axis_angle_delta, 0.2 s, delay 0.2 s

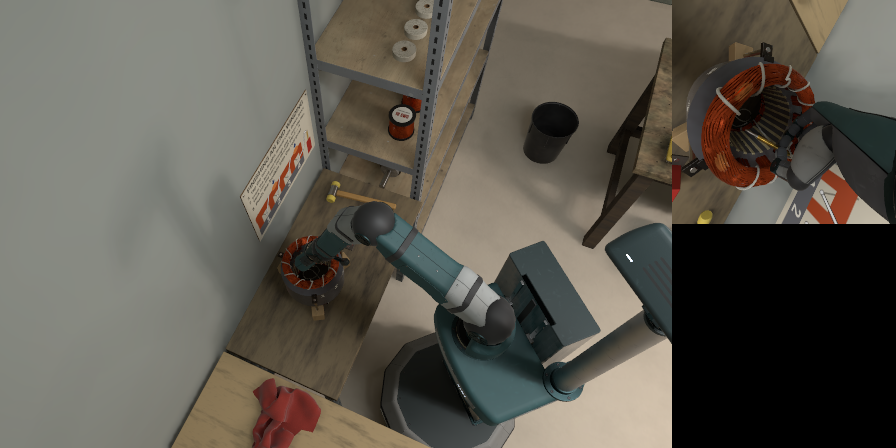R 365 -490 968, -28 -65 -71, 85 17 -49, 0, tips 18 36 107, 20 52 108, 7 45 63. Base. Camera 443 246 2517, -11 -46 -88, -94 35 -6

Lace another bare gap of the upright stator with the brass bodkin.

position: -0.3 0.8 -2.3; rotation: 0.77 0.62 0.14 12.5; thumb: 0.1 0.5 -0.2; index: 0.1 -0.5 -0.3; middle: 0.0 0.0 0.0
base: 0.0 0.0 0.0
